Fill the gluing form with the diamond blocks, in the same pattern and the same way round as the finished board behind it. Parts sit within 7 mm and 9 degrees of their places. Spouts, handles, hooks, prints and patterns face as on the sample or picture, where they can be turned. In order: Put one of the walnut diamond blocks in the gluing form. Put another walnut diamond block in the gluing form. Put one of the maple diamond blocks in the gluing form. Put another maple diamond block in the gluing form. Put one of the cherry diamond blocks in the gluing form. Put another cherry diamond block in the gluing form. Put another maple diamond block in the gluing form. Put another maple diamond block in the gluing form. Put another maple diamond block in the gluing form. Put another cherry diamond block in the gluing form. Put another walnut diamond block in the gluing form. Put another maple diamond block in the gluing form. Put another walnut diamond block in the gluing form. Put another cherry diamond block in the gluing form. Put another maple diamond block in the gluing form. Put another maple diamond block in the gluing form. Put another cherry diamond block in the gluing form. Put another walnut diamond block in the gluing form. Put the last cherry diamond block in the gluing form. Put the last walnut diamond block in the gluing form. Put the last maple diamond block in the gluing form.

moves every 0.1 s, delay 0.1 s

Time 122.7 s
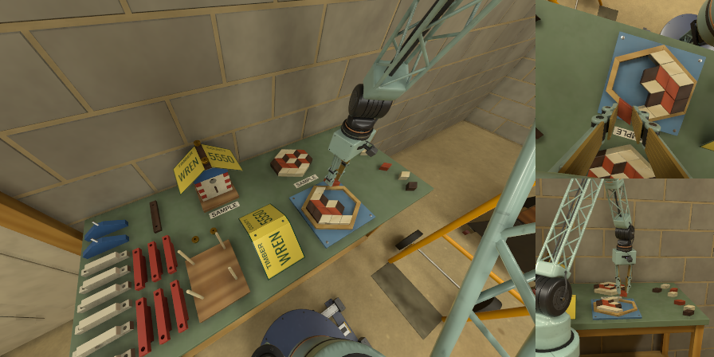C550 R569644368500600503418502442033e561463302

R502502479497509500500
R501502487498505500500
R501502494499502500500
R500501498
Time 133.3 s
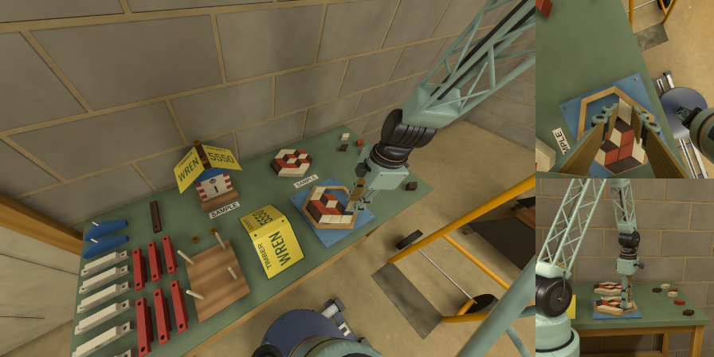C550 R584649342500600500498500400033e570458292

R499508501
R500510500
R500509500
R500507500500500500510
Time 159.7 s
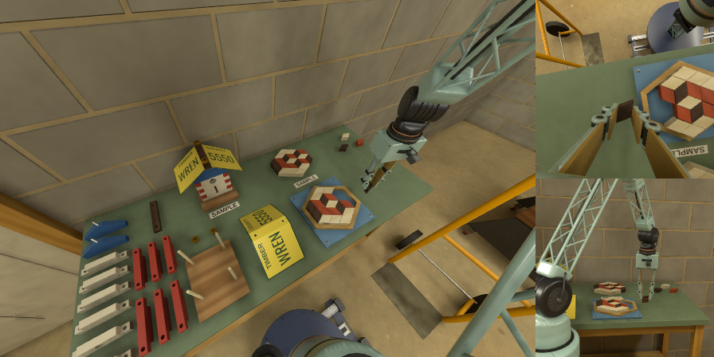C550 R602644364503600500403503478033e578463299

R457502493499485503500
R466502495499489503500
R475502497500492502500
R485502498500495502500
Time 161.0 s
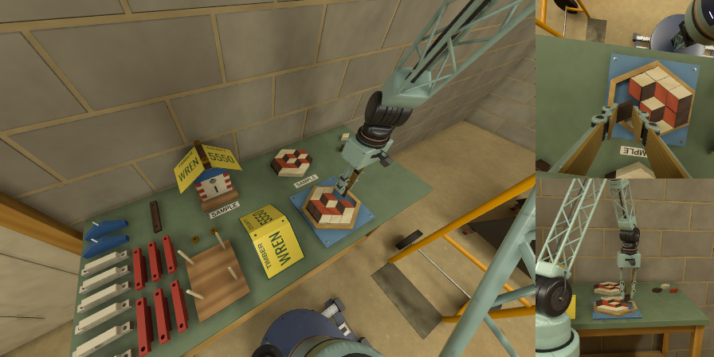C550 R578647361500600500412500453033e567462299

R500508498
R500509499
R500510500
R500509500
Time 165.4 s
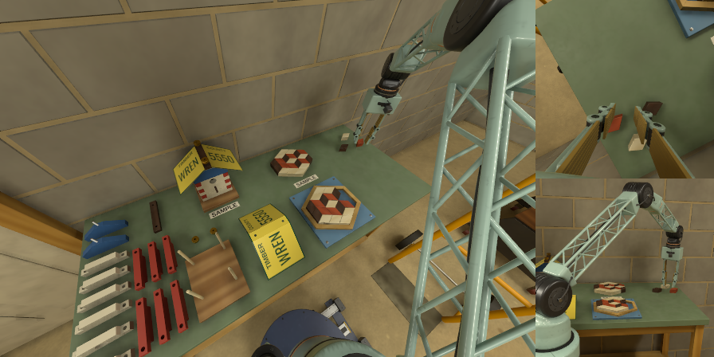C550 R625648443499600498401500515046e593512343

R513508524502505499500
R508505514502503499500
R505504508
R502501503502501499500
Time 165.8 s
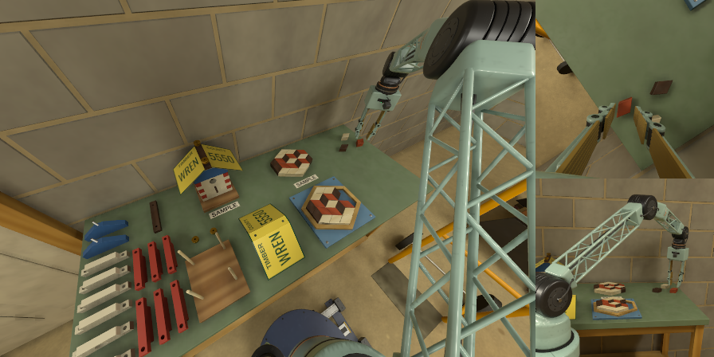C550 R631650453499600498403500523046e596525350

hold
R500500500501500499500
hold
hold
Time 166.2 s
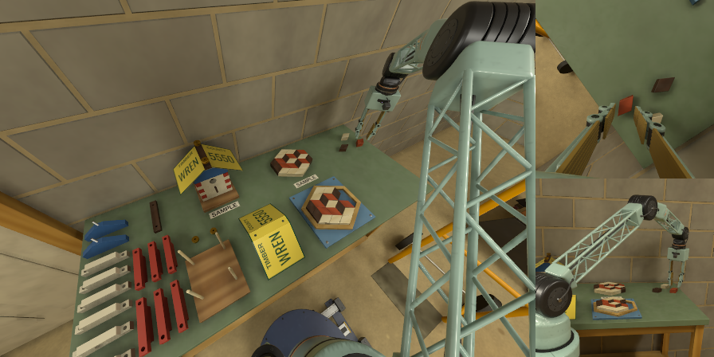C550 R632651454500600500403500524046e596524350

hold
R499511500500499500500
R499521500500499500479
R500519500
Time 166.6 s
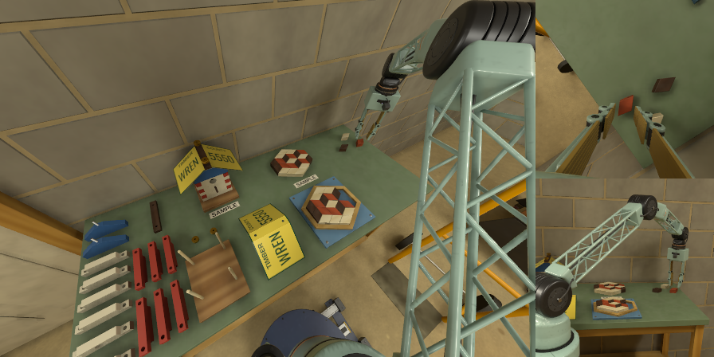C550 R632652454500600500403500523046e596525350

R500507500
hold
R500501500
hold
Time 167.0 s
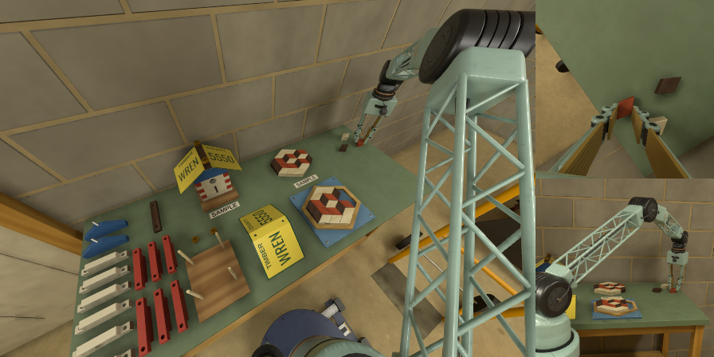C550 R632657454500600500403500523033e597527351

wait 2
R500500500
R500492500
R499483499
R497476494500502500500
R494477488500505500500
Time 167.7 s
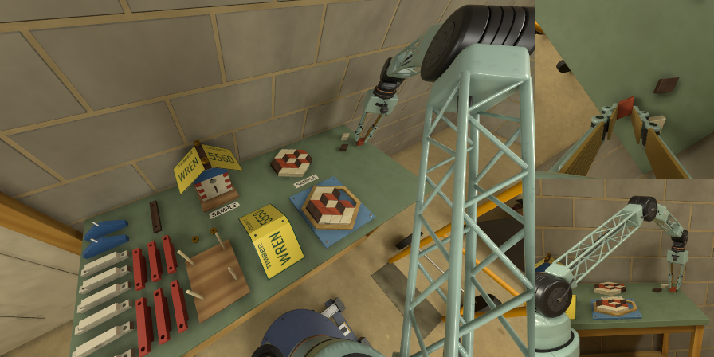C550 R632654454500600500403500523033e596525350

R489481478500509500500
R484486470499513501500
R480491463499516501500
R477495459499518501500
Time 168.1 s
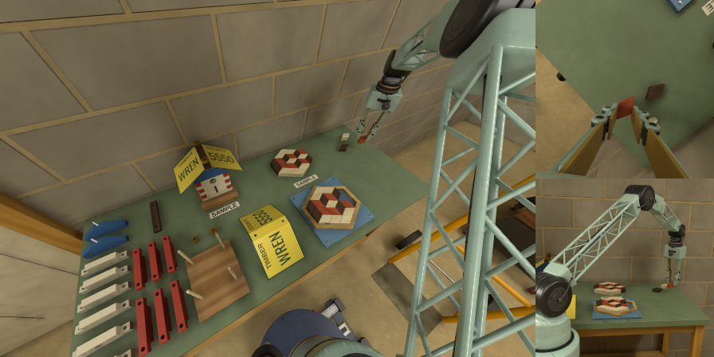C550 R628646447501600501406500533033e593511343

R476497456498519501500
R476499456498519501500
R476500456498519501500
R476499456498519501500
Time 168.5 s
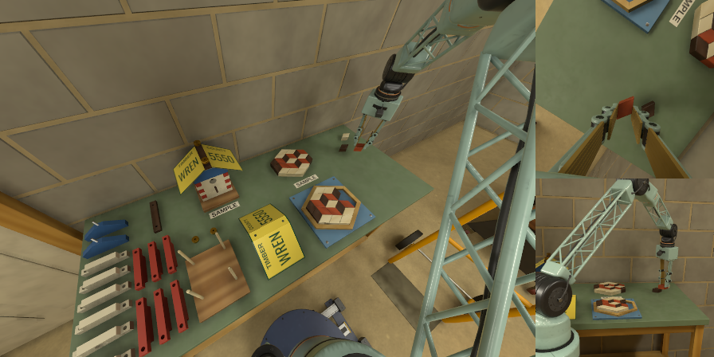C550 R617644426501600502420499561033e587494331

R477499456497519501500
R477500456497519501500
R477500457498519501500
R477499457498519501500
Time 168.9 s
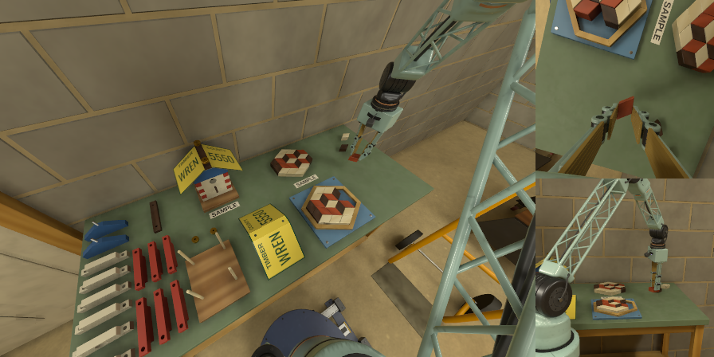C550 R607644407501600502442499581033e581481321

R476500456498519501500
R476500457498519501500
R477500457498519501500
R478500457498518502500
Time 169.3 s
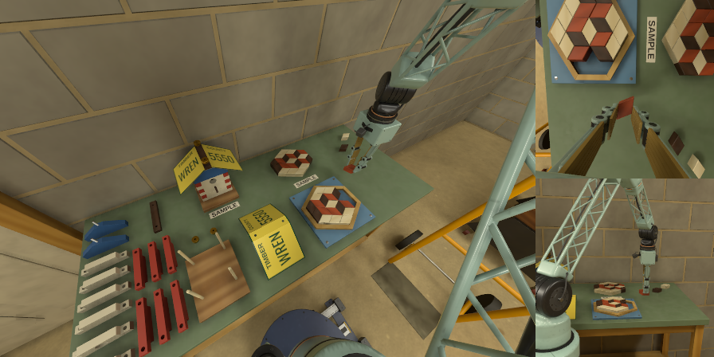C550 R596644388502600502468499595033e575471311

R479501460498517502500
R481501465498515501500
R485502473498512501500
R489502480498509501500
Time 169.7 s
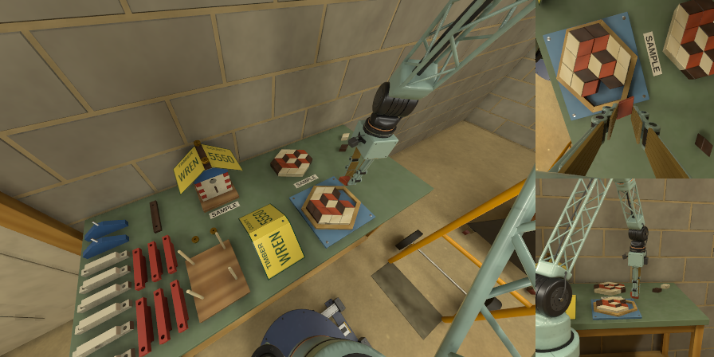C550 R587645370501600502493498600033e571464302

R493502488498505501500
R497502494499502501500
R499501498499501501500
hold
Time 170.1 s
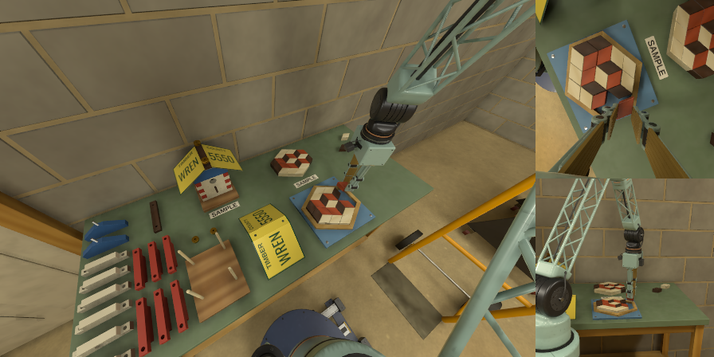C550 R584645364501600500503500600033e569463300

hold
hold
hold
R500506500
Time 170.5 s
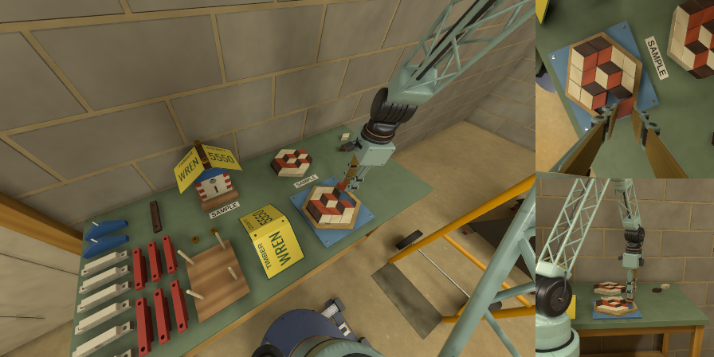C550 R583646364500600500503500600033e569463300

R501512499
R500513499
R499508499
R499508500
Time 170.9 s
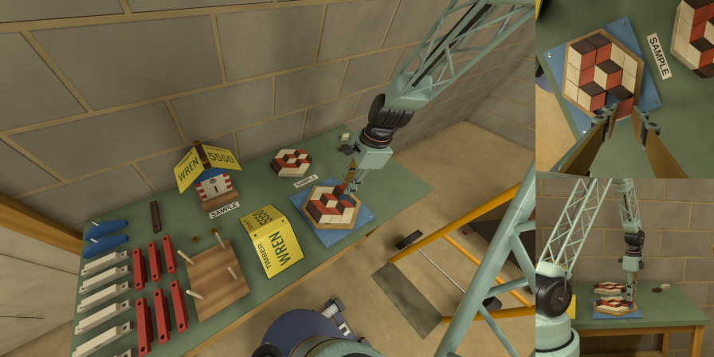C550 R583650364500600500503500600033e570465303

R500510501
R500509501
R500507500500500500513
hold
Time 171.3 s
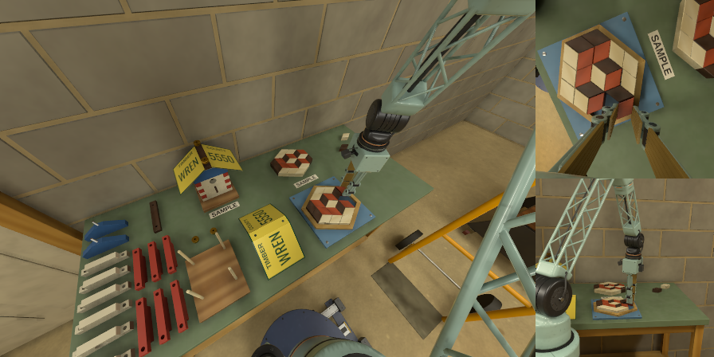C550 R583654364500600500503500600033e571467306

hold
hold
hold
hold
R500490501
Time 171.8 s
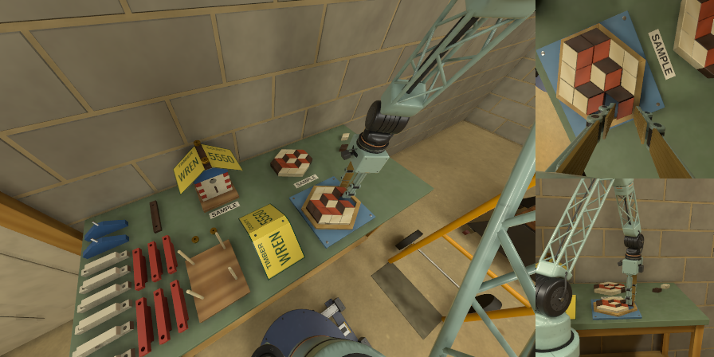C550 R583654364500600500503500600046e571467307

R501481502
R503482510
R506492521
R510498533
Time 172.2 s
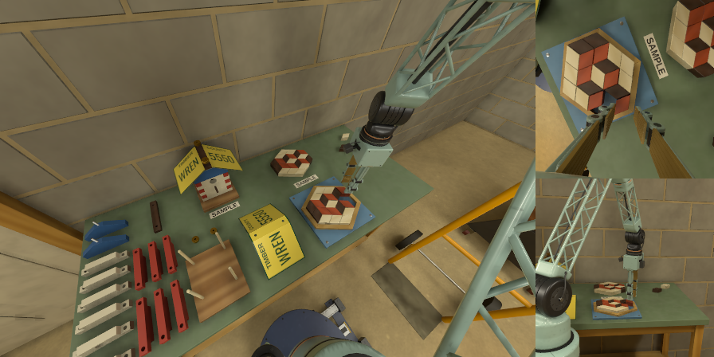C550 R584648367500600500503500600046e570465303

R513499541500499500500
R514501548
R515500552
R516500554501499499500
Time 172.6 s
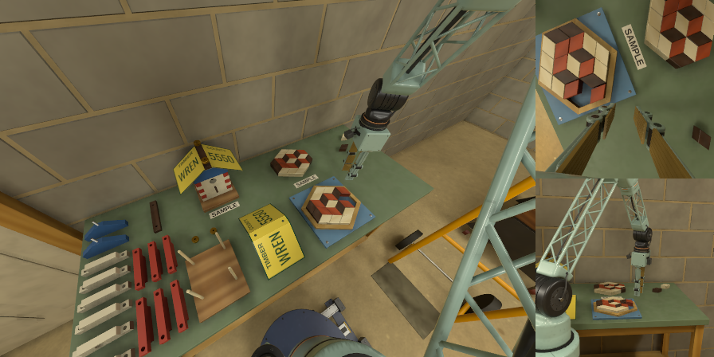C550 R590647386499600499502501600046e573471312

R516501553
R516501553
R517501553
R517502553503499499500
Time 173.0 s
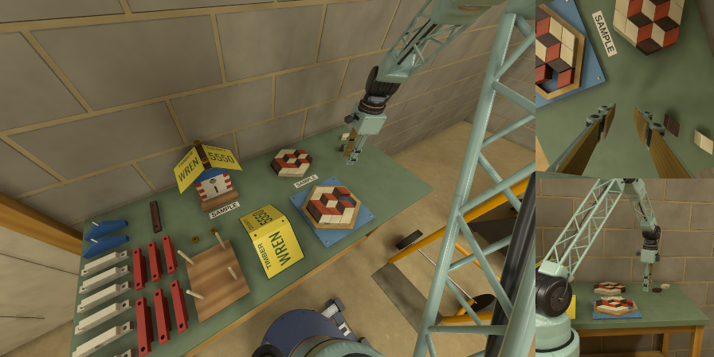C550 R597647409500600497501503600046e576483324

R516503553
R514504549
R513505544
R511506534
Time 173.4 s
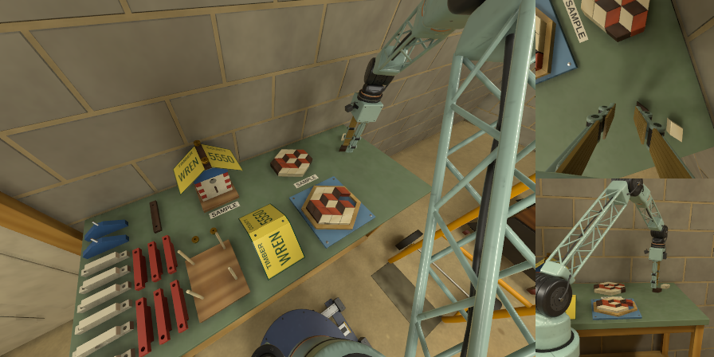C550 R603648431500600498500502600046e580497336

R508506526
R505505515502499500500
R502504508
R501503503
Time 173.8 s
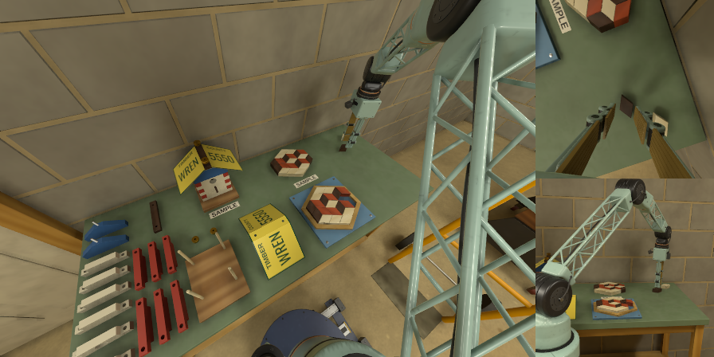C550 R606650441500600498499502600046e582506343

R500501501502500499500
hold
hold
hold
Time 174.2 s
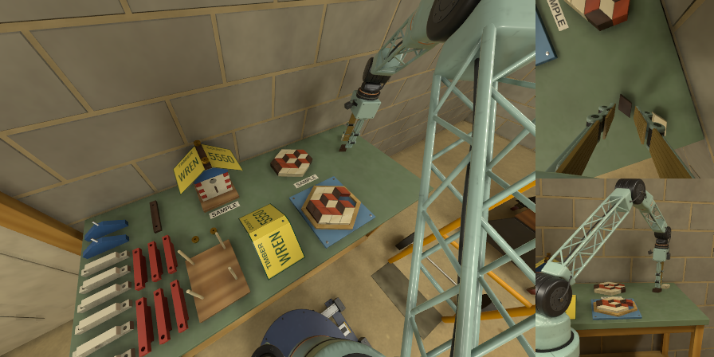C550 R607651441500600500499500600046e582506343

R499511499
R499521499500500500479
R500519500
R500507500
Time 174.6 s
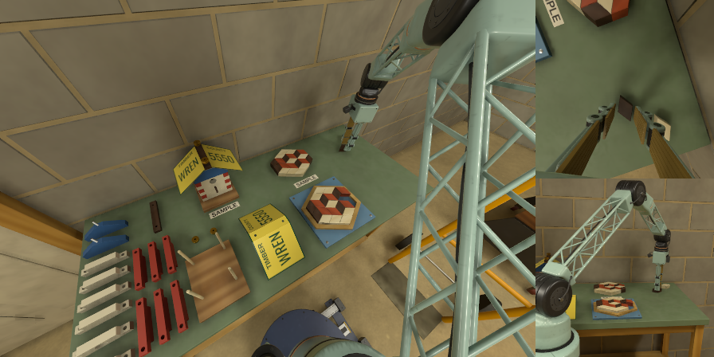C550 R606657441500600499499501600046e582508344

hold
hold
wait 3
R500499500
R500492500
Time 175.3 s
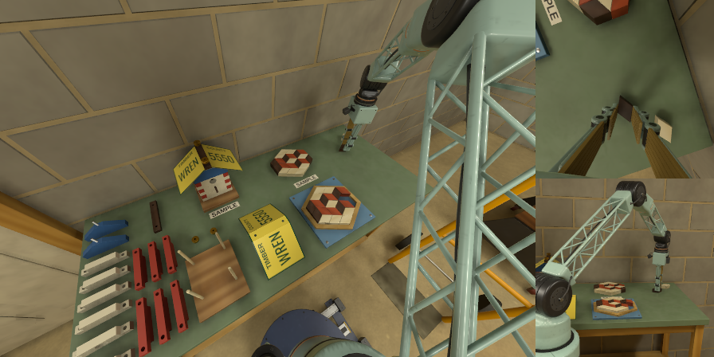C550 R606657441500600500499500600033e582509344

R500483499
R499477493500498500500
R497477485500495500500
R495481473499491500500
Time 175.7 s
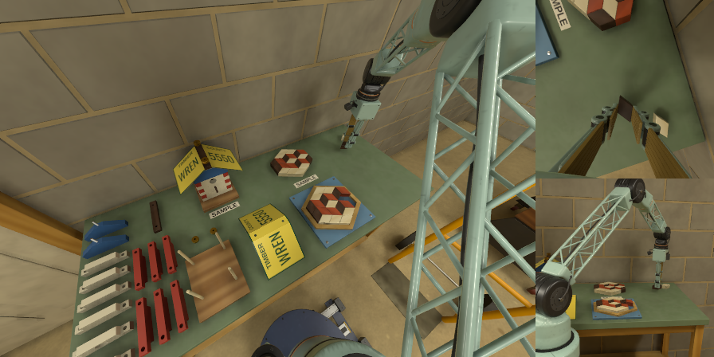C550 R606650439501600500497500600033e582505342

R493486462499488501500
R491492453499485501500
R490495447498483500500
R489497445498482500500
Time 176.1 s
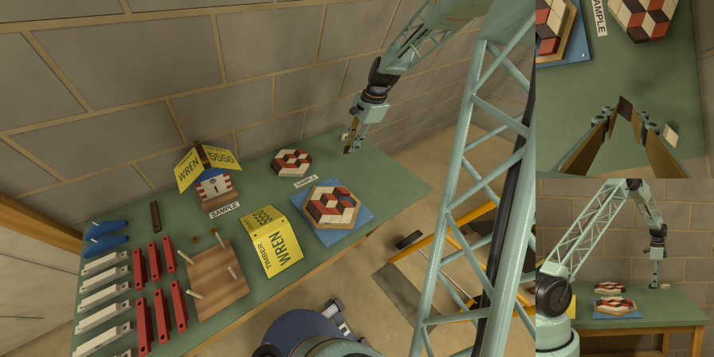C550 R603645421500600502477498597033e580490331

R489499444497482500500
R490500444497482501500
R490500445497482501500
R490499445497482501500
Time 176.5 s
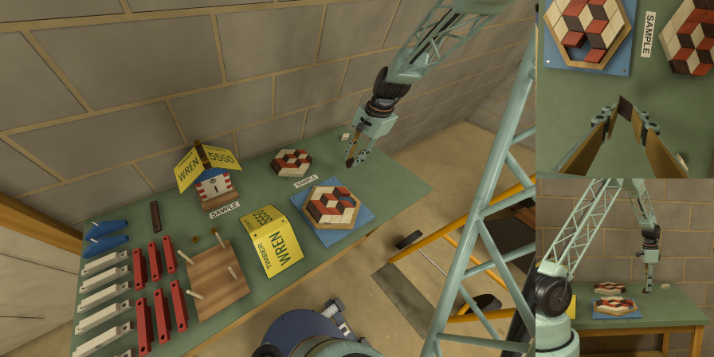C550 R598644397501600502451498587033e577477317

R489500445497483500500
R490501444498483500500
R490500445498482500500
R491500449497483501500
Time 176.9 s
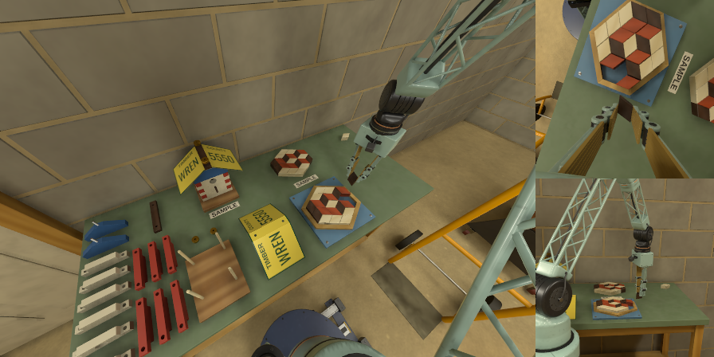C550 R593644373501600503430499571033e574466304

R492501455497486501500
R494503465497489501500
R495502474498491500500
R497503485498495500500
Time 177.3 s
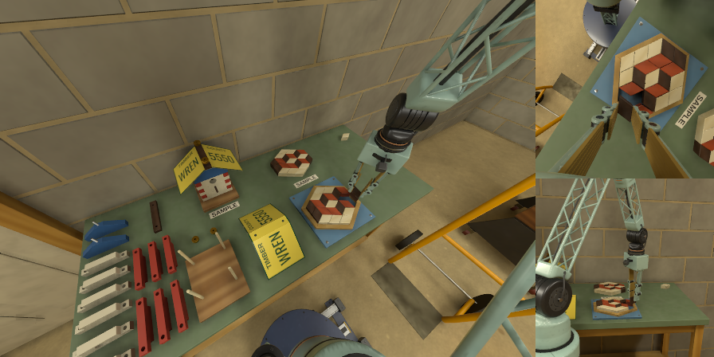C550 R590645356500600502418499557033e573460295

R498502492498498500500
hold
hold
hold
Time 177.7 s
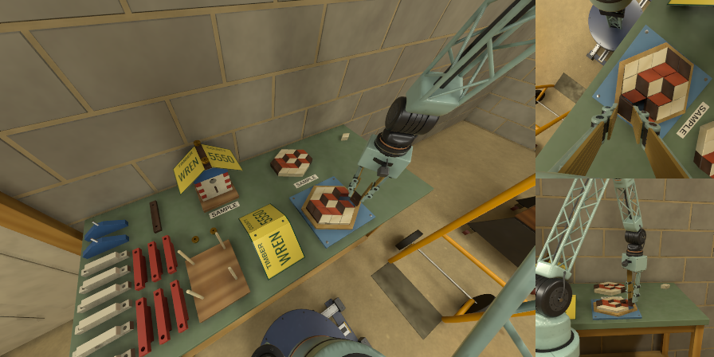C550 R589646351500600500415500553033e573459294

hold
hold
R501506500
R501512501500499500500
R499512502
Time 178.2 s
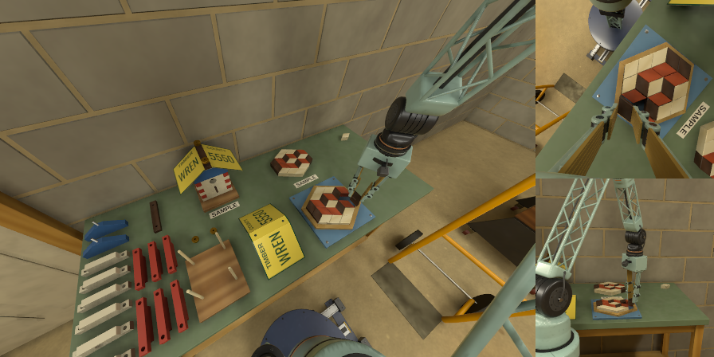C550 R590646352500600500415500553033e573460295

R498509501
R499508501
R501510500
R501509500
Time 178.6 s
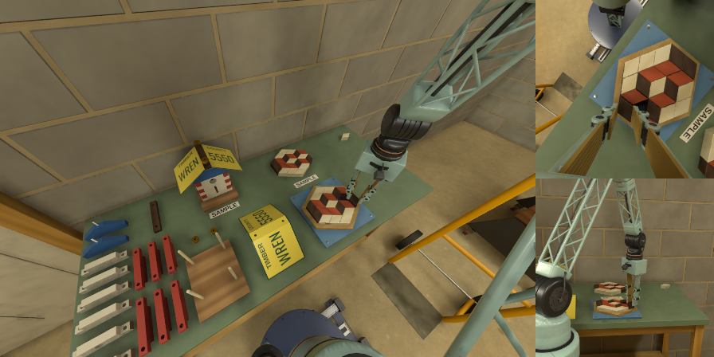C550 R589651352500600500415501552033e574463299

R501507500500500500510
R500504500500500500504
hold
hold
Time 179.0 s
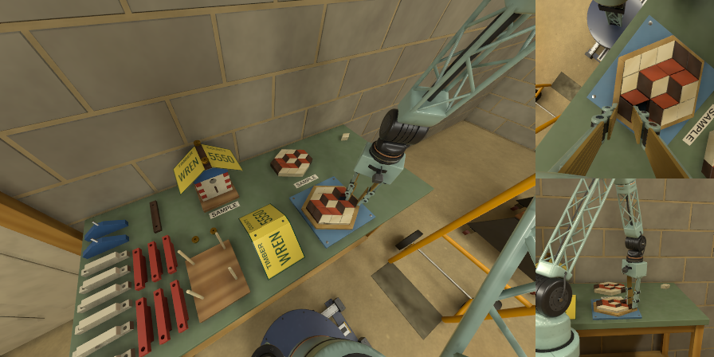C550 R589654352500600500415500552034e575464301

R500500500
hold
hold
hold
R500489500
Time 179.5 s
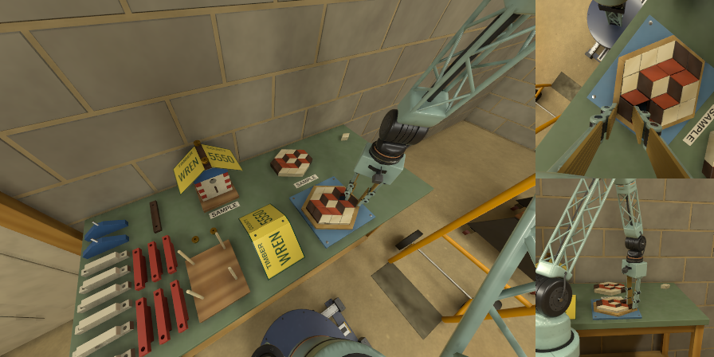C550 R589654352500600500415500552037e575464301

R501480502500500500509
R502482510
R505492521
R508498534500499500500
